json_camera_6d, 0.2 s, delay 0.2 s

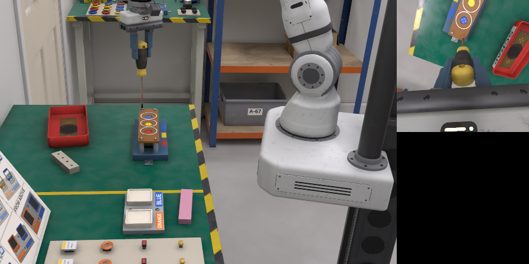R -160 -222 1451, -4 89 45, -82 23 -52, 31. Base. Camera 691, 4 -89 -45
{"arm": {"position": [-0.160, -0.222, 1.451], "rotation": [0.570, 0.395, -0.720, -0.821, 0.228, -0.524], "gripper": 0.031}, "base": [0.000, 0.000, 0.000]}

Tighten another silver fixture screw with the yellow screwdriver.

{"arm": {"position": [-0.157, -0.220, 1.451], "rotation": [-0.357, 0.407, -0.841, -0.933, -0.200, 0.299], "gripper": 0.000}, "base": [0.000, 0.000, 0.000]}
